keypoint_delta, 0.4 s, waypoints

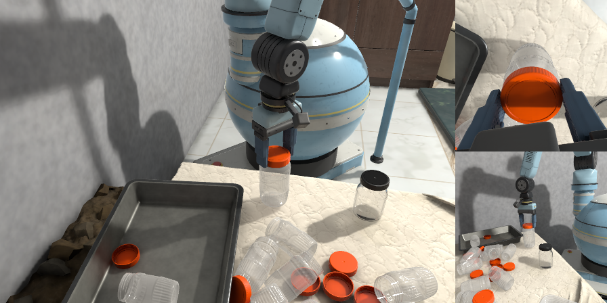R 88 473 667, 0 100 0, 83 0 56, 65. Camera 618, -2 57 82, 100 4 0

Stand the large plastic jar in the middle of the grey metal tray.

R485429489510499502489499499
